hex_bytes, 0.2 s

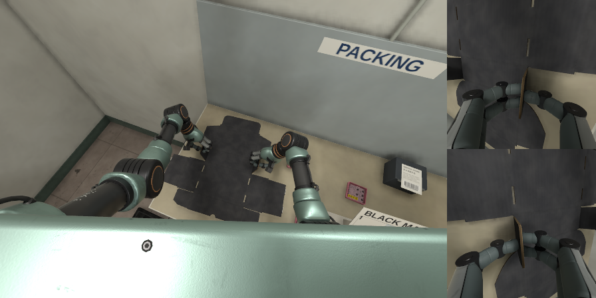R 144 784 338, -43 90 6, -86 -42 29, 0, tips 0 -12 130, 12 4 130, -12 4 130. L -86 783 405, 39 90 -18, -88 42 23, 0, tips 0 11 129, 12 -5 130, -12 -5 130. Base. Head 2 62. Camera 1629, 0 88 47, 100 0 0

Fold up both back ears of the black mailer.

800800800800800800FF8800800800800800800800800800800800800800800800FFF80080080080080080080080080081681782A800800
